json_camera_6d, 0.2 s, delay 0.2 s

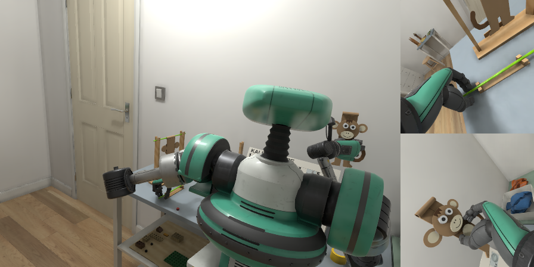R 580 33 1051, 37 -14 92, 92 17 -35, 39, tips 13 19 124, 23 72 125, 6 75 125, -11 43 56, -22 42 51. L -181 300 1287, -9 95 28, 83 23 -51, 18, tips 15 -30 124, 23 -63 125, 7 -63 125, -10 -40 66, -21 -39 60. Base. Camera 677, 8 -96 -27
{"right": {"position": [0.580, 0.033, 1.051], "rotation": [0.104, -0.977, -0.187, 0.922, 0.165, -0.350], "gripper": 0.039, "thumb": [0.013, 0.019, 0.124], "index": [0.023, 0.072, 0.125], "middle": [0.006, 0.075, 0.125], "ring": [-0.011, 0.043, 0.056], "little": [-0.022, 0.042, 0.051]}, "left": {"position": [-0.181, 0.300, 1.287], "rotation": [0.554, -0.188, 0.811, 0.828, 0.229, -0.512], "gripper": 0.018, "thumb": [0.015, -0.030, 0.124], "index": [0.023, -0.063, 0.125], "middle": [0.007, -0.063, 0.125], "ring": [-0.010, -0.040, 0.066], "little": [-0.021, -0.039, 0.060]}, "base": [0.000, 0.000, 0.000]}

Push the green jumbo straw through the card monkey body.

{"right": {"position": [0.579, 0.033, 1.050], "rotation": [0.104, -0.977, -0.187, 0.922, 0.165, -0.350], "gripper": 0.024, "thumb": [0.017, 0.041, 0.119], "index": [0.022, 0.062, 0.123], "middle": [0.006, 0.064, 0.122], "ring": [-0.011, 0.043, 0.056], "little": [-0.022, 0.042, 0.051]}, "left": {"position": [-0.181, 0.300, 1.287], "rotation": [0.554, -0.188, 0.811, 0.828, 0.229, -0.512], "gripper": 0.004, "thumb": [0.015, -0.038, 0.124], "index": [0.023, -0.059, 0.125], "middle": [0.007, -0.054, 0.125], "ring": [-0.010, -0.040, 0.066], "little": [-0.021, -0.039, 0.059]}, "base": [0.000, 0.000, 0.000]}
